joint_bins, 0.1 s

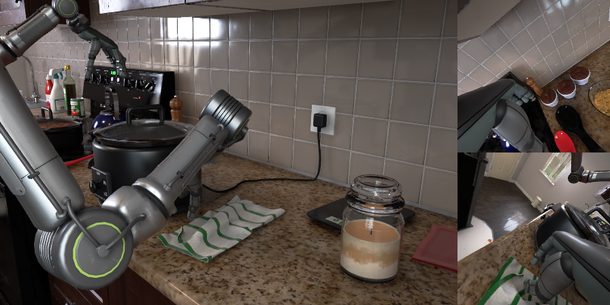R joints 16 12 106 56 -111 -77, 502 -195 63, 10 5 -99, -22 98 2, 19, tips 18 30 148, 18 81 149, 8 52 88, -12 48 78, -25 46 71. L joints 34 52 98 48 -91 16, 689 496 307, 0 0 -100, -100 0 0, 114, tips 18 13 147, 25 -124 148, 5 -124 149, -15 -125 145, -33 -123 122. Torso joints 928. Camera 37 -846 403, 66 71 -26, 73 -68 0

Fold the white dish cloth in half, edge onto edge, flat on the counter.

126 127 126 127 130 120 42 128 128 128 128 128 128 128 128 128 128 128 128 128 128 128 128 128 128 128 128 128 255 128 128 128 128 128 128 128 128 128 128 128 128 128 128 128 128
